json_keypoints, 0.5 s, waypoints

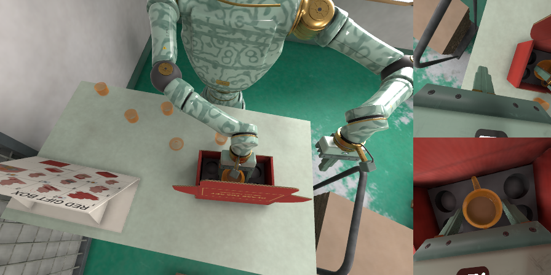R 542 120 45, 33 5 -94, 15 -99 0, 86. L 474 385 157, 26 4 -96, 14 -99 0, 0. Base. Camera 754 41 771, -43 -7 -90, -22 97 4
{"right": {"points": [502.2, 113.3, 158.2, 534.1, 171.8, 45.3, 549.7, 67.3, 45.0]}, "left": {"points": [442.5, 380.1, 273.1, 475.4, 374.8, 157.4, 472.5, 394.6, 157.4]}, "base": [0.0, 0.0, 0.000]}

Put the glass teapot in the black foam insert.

{"right": {"points": [502.2, 113.5, 155.2, 534.8, 167.1, 42.3, 548.9, 72.4, 42.0]}, "left": {"points": [442.4, 380.2, 273.0, 475.4, 374.7, 157.3, 472.5, 394.8, 157.3]}}
